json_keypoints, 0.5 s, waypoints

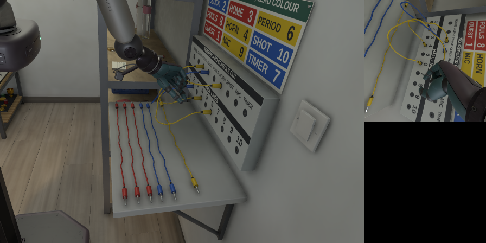R 586 -79 243, 59 -44 -68, 54 84 -8, 13, tips 15 27 124, 15 67 125, 6 44 74, -10 40 66, -21 39 60. Base. Camera 350 -807 607, 28 81 -51, 96 -25 13
{"arm": {"points": [515.4, -26.6, 324.8, 577.1, -93.2, 244.6, 594.8, -65.6, 242.0], "thumb": [14.5, 27.4, 124.0], "index": [14.9, 67.1, 125.0], "middle": [6.4, 43.5, 74.0], "ring": [-9.7, 40.4, 65.9], "little": [-21.3, 38.6, 59.7]}, "base": [0.0, 0.0, 0.000]}

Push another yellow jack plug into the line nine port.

{"arm": {"points": [553.4, -106.0, 211.8, 570.1, -187.6, 123.9, 600.3, -175.4, 124.3], "thumb": [15.2, 26.9, 124.1], "index": [14.7, 66.6, 125.0], "middle": [6.2, 43.0, 73.6], "ring": [-9.7, 40.0, 65.7], "little": [-21.1, 38.6, 59.8]}, "base": [0.1, 0.0, 0.000]}
